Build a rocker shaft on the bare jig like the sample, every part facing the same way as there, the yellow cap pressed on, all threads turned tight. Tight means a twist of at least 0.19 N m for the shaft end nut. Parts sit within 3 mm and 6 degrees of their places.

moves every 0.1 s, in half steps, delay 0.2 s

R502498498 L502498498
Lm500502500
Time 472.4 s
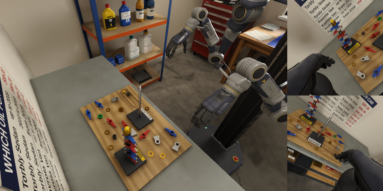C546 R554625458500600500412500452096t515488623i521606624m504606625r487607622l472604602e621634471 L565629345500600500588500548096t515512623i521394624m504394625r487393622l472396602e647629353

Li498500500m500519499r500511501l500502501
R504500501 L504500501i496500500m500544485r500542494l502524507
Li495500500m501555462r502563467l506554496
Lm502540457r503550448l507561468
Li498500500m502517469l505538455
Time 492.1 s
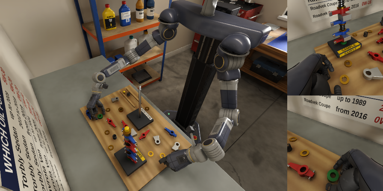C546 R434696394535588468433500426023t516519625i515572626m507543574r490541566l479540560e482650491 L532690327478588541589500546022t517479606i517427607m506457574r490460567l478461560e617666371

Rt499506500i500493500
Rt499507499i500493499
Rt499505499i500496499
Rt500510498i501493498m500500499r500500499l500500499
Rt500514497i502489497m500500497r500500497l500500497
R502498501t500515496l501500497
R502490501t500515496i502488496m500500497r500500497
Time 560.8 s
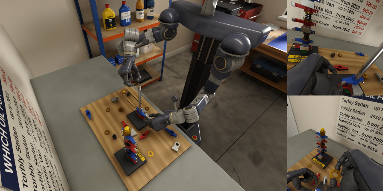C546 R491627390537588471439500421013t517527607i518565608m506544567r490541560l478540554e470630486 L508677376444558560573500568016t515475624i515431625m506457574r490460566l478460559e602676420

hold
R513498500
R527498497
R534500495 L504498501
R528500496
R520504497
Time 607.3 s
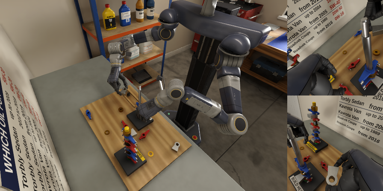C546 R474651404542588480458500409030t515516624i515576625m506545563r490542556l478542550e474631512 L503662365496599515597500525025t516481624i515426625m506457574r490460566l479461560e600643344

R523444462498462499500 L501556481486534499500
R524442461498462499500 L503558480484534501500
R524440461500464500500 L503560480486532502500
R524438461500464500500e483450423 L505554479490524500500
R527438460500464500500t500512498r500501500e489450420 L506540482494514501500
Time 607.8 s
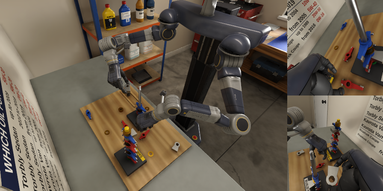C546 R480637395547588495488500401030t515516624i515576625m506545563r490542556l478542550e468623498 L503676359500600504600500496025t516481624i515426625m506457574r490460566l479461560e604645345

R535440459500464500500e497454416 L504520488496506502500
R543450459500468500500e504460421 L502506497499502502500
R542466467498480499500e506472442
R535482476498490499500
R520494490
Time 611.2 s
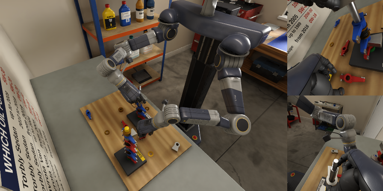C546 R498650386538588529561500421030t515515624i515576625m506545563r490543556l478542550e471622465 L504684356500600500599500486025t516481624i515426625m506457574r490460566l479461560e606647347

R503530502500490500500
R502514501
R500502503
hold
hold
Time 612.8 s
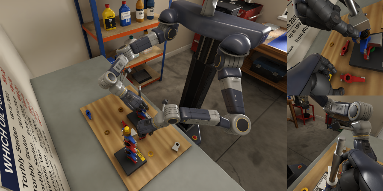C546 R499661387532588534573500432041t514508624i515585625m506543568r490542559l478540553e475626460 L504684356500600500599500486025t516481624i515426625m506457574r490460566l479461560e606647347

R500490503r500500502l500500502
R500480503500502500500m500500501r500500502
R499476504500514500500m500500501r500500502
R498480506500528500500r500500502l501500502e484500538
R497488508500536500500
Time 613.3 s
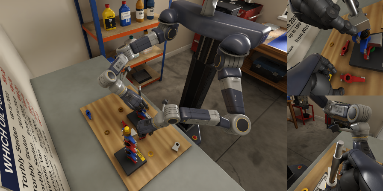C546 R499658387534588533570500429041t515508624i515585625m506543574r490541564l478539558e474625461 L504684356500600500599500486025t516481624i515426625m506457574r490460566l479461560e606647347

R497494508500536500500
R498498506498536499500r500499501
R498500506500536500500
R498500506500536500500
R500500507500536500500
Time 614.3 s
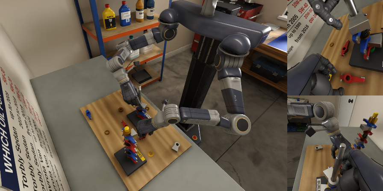C546 R497657388547588506513500401041t515508624i515585625m506544574r490540566l479539559e470632485 L504684356500600500599500486025t516481624i515426625m506457574r490460566l479461560e606647347

R498498506499536502500
R498498506499536502500e501498528
R501500506500536500500
R501500506500536500500
R501500506500536500500
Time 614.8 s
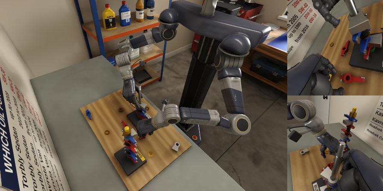C546 R497657389546588490478500402041t515508624i515585625m506544574r490540566l479539559e471634494 L504684356500600500599500486025t516481624i515426625m506457574r490460566l479461560e606647347

R501500506500536500500
R501500506500534500500e501502506
R502512504500520500500
R500522503
R500522503
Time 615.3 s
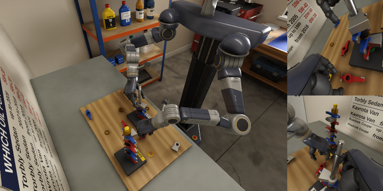C546 R496657389540588475449499414041t515508624i515585625m506544574r490540566l479539559e472635499 L504684356500600500599500486025t516481624i515426625m506457574r490460566l479461560e606647347

R502514501
R502506501
hold
hold
Rt500505500i501495500
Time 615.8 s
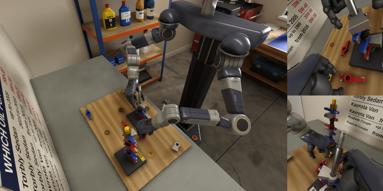C546 R496661389540588475448499415041t515508624i515585625m506544574r490540566l479539559e474638500 L504684356500600500599500486025t516481624i515426625m506457574r490460566l479461560e606647347

hold
Rt500505500i500495500
Rt500504500i500495500
Rt500504500i500495500
Ri500495500
Rt500504500i500495500
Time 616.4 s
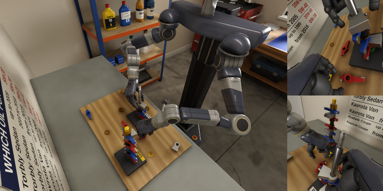C546 R496661389540588475448500415032t515514624i515578625m506544574r490540566l479539559e474638500 L504684356500600500599500486025t516481624i515426625m506457574r490460566l479461560e606647347

R502500501t500504500i500495500
Rt500504500i500495500
Rt500504500i500495500
Rt500504500i500495500
Rt500504500i500495500
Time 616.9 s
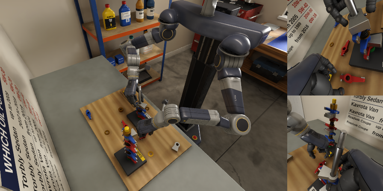C546 R496662389540588475448500415022t515520624i515570626m506544574r490540566l479539559e474638500 L504684356500600500599500486025t516481624i515426625m506457574r490460566l479461560e606647347

Rt500504500i500495500
Rt500504500i500499500
Rt500504500
Rt500502500i500495499
Rt500508498i501487497m500500498r500501498l500500498
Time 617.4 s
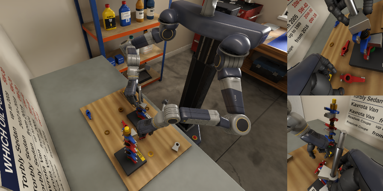C546 R496662389540588475448500415015t516525625i515567626m506544574r490540566l479539559e474638500 L504684356500600500599500486025t516481624i515426625m506457574r490460566l479461560e606647347

Rt501514496i503481494m500500497r500500497
R502498501t501516495i503481494m500500497r500500497l501500497
R502496504t501517495i503481494m500500497r500500497
R502496501500494500500m500500497r500500497l501501498
R500496500500480500500m500500497r500500497l500500498
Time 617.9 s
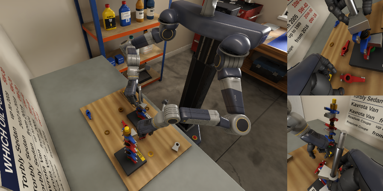C546 R496662389540588475448500415013t516526624i516564625m506544571r490540563l479539557e474638500 L504684356500600500599500486025t516481624i515426625m506457574r490460566l479461560e606647347

R500496500500468500500m500500497r500500497l500500498
R500498500500466500500e490482490
R500498500500466500500m500500497r500501497l500501498
R500498500500466500500
R501498498500466500500m500500497l500501498
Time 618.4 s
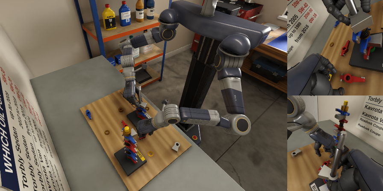C546 R496661389545588487472500404013t516526624i516564626m507544566r490540559l479540554e472634497 L504684356500600500599500486025t516481624i515426625m506457574r490460566l479461560e606647347

R501498498500466500500
R500498500500466500500m500501498r500501499l500501499
R500498500500466500500e495490466
R501500498500466500500
R503500500500466500500r499501499
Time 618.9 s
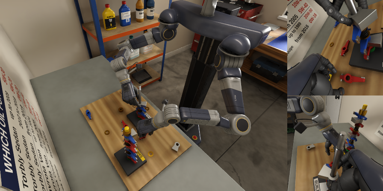C546 R496661389547588502504500400013t516526624i516564626m507545563r490542557l478541551e471633490 L504684356500600500599500486025t516481624i515426625m506457574r490460566l479461560e606647347

R503498500500466500500
R501498498500466500500
R503498500500466500500
R503498500498466499500e499482457
R503498500498466499500
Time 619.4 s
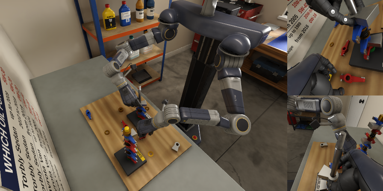C546 R496661389544588517536500407013t516526624i516564626m507545563r490542556l478542551e470630479 L504684356500600500599500486025t516481624i515426625m506457574r490460566l479461560e606647347

R503498500500466500500
R503498500500474500500
R502498501499488502500
hold
hold
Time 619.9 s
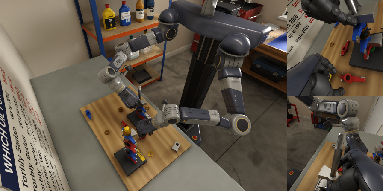C546 R496661388539588527558499419013t516526624i516564626m507545563r490542556l478542551e471627470 L504684356500600500599500486025t516481624i515426625m506457574r490460566l479461560e606647347

hold
R502500501500490500500 L497524518500504500500
R502500501500482500500 L492548531500506500500
R502500501500486500500 L494548525e493516512
R502502501 L498536509
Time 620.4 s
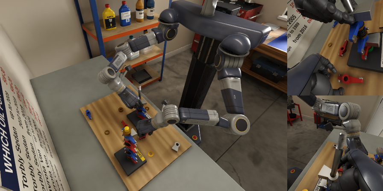C546 R497661388537588529562499422013t516526624i516564626m507545563r490542556l478542551e471626468 L503687358500600500599500484025t516481624i515426625m506457574r490460566l479461560e606648347

L500526503
R500500503 L502518501
L502508501
hold
hold
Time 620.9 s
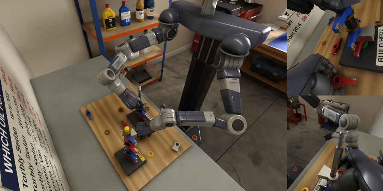C546 R496662388536588530565499424013t516526624i516564626m507545563r490542556l478542551e472626466 L503696360500600500599500484025t516481624i515426625m506457574r490460566l479461560e605651350

Rt501509498i501491497 Lt500495500i500505500
Rt499500500i500499500
Rt500498500i500501500 Lt500495500i500505500
Rt500497500i500502500 Lt499496500i499505500
Rt500497500i500503500 Lt499496500i499505500
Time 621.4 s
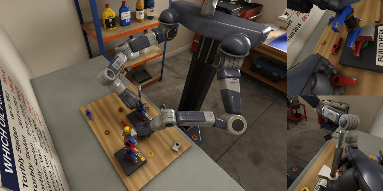C546 R496662388536588530565499424015t516525624i515565626m507545563r490542556l478542551e472626466 L503696360500600500599500484019t516477624i515430625m506457574r490460566l479461560e605651350

Rt500493500i500510500m500499503r500499502l500499501 Lt499496500i500505500
Rt500495500m500499507r501497503l500498504 Lt500496500i501506500
Rt500497500m500498507r500499506l500499503 Lt500499499i500503499
Ri500501499m500500506r500499504l501499506 Lt501494498i501506498m500500499r500500499l500500499
Rm500500505r500500503 Lt501490497i501510497m500500497r500500497l501500497
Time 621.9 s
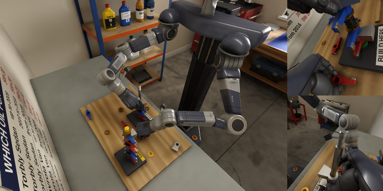C546 R496662388536588530565499424026t515518624i516575626m507544568r490540559l478540554e472626466 L503696360500600500599500484012t515473625i515435626m506457574r490460566l479461560e605651350

Rr500500502l501499504 Lt501488497i502510497
Rr500500502 Lm500500497r500500497l501499497
Rr500500502 Li502510497m500500497r500500497l501500498
Rr500500502 Li501510497m500500497l500500498
Rr500500502 Lm500500497r500500497l500500498
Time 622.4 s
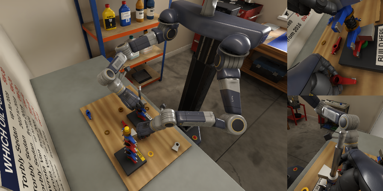C546 R496662388536588530565499424026t515518624i516575625m507543574r490540564l479539559e472626466 L503696360500600500599500484011t515472624i516436625m506456570r490460562l479460556e605651350

R502494501 L502494501
R500484503 L502486501m500500497r500499497l500499498
R496478499500502500500 L503478502500506500500
R487476490500506500500 L508474503500516500500m500500497r500499498l500499498
R475486484500514500500 L513474502500524500500
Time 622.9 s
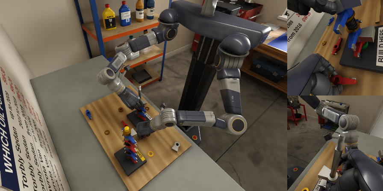C546 R496660388536588530565499424026t515518624i516575625m507543574r490540566l479539559e472625466 L503694360500600500599500483011t515472624i515437625m507456566r490459558l478460553e605651350

R459502482500524500500e497492500 L522480501500530500500
R450518483500532500500e496498509 L526486502500534500500m500499499r500499499l500499499
R451530486500534500500 L526494505500536500500
R454534491500536500500 L526500505500534500500
R458534493499536502500 L528504503500534500500e503490492
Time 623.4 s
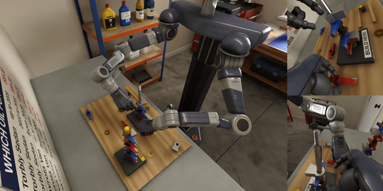C546 R486660383542588523549500413026t515518624i516575625m507543574r490540566l479539559e471623466 L508689360500600500591500458011t515472624i515437625m507456563r490458557l478458551e607647347

R458532493499536502500 L528508503500534500500
R460530493500534500500 L525512503500534500500
R459530492500534500500 L519516504500532500500
R458528493499536502500 L513520502500526500500
R458528493499536502500e500510520 L508520503500516500500
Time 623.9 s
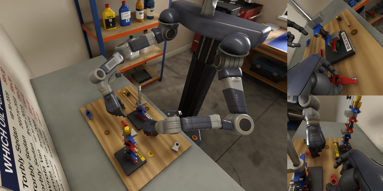C546 R473670379547588507514500401026t515518624i516575625m507543574r490540566l479539559e471629473 L515692361499600500571500429011t515472624i515437625m507455563r490458556l478458551e608646346

R460526493500536500500 L503514502
R459526492500536500500 L502506501498502499500
R459528492499534502500
R457528491500534503500
R456530490502536501500
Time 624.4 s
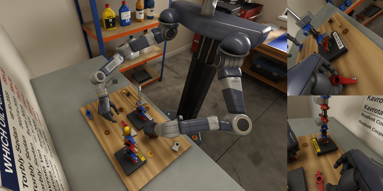C546 R463677376547588492483500401026t515518624i516575625m507543574r490540566l479539559e472632477 L515696361500600500565500424011t515472624i515437625m507455563r490458556l478458551e607646346

R454530488500536500500
R453532490500534500500
R456532490499530502500e502502487
R463528490499520502500
R476518495499510502500
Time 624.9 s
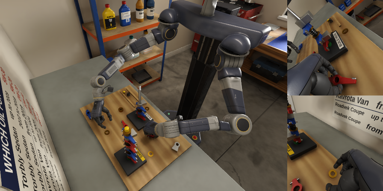C546 R448687372541588477450500413026t515518624i516575625m507543574r490540566l479539559e473635477 L515696361500600499565500424011t515472624i515437625m507455563r490458556l478458551e606646346

R491508498500504500500
hold
hold
hold
hold
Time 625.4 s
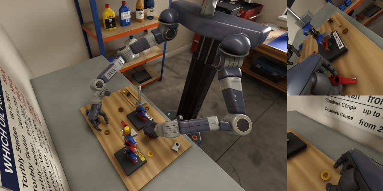C546 R445690370540588475446500416026t515518624i516575625m507543574r490540566l479539559e474635475 L515696361500600499565500424011t515472624i515437625m507455563r490458556l478458551e606646346

hold
Rt499497501i499505501
Rt499488502i499515502
Rt500478501i500521501
Rt500475498i500524497
Rt501482497i501516497
hold
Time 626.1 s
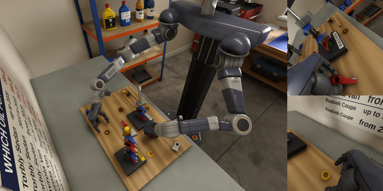C546 R445690370540588475446500416053t515501626i515594627m507543574r490540566l479539559e474635475 L515696361500600500565500424011t515472624i515437625m507455563r490458556l478458551e606646346

hold
hold
Rt500504501i500496501 Lt501492498i501507498r500499499
Rt499511501i499488501 Lt500497499i500503499r500499500
Rt499515501i499488501 Lt500501500i500499500r500501500
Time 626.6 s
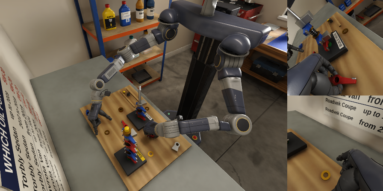C546 R445690370540588475446500416071t515488623i516604624m507543574r490540566l479539559e474635475 L515696361500600500565500424011t515472624i515437625m507455563r490458556l478458551e606646346

Rt500513497i500492499 Lt500502500i500498500r500501500
Rt500510492i500492490 Lt500503500i500497500
Rt501512484i501490485 Lt500504500i500496500
Rt501509486i501490484 Lt500506500i500493500m500501505r500502503l501502504
Rt501510490i501490491 Li500494500m500502507r500501506l500501503
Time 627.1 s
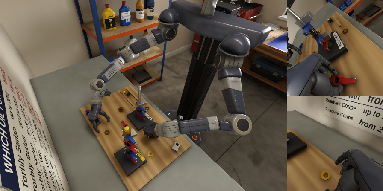C546 R445690370540588475446500416044t515507621i515587624m507543574r490540566l479539559e474635475 L515696361500600500565500424015t515475624i515434625m507455563r490458556l478458551e606646346

Rt499502499i500499500 L502500501i500495500m500502507r500501505l501502506
Rt500500499i500499499 Li500498500m500500506l500501503
Rt500501499i501498498 Lr500500502l500500503
Rt500505498i501494497m500500499r500501499l500500499 Lm500499503r500500502l500500502
Rt500500499i500498499m500500501r500501500l500501500 Lr500500502
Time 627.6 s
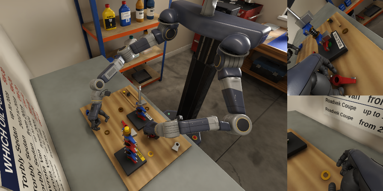C546 R445690370540588475446500416028t516517608i516576609m507543574r490540566l479539559e474635475 L515696361500600499565500424024t515480624i515426625m507457572r490460562l478461557e606646346

Rt500501499l500500501 Lr500500502
Rt500503499i500498499m500500499r500500499l500500499 L502496501r500500502l501500501
Rt500499500i500499500m499500500r500499500l500499500 L502488501r500500502
Rt500501500i500497500m500500499r500500499l500500499 L502480501
Ri500502501m500500501r500500501l500500501 L500476503500502500500
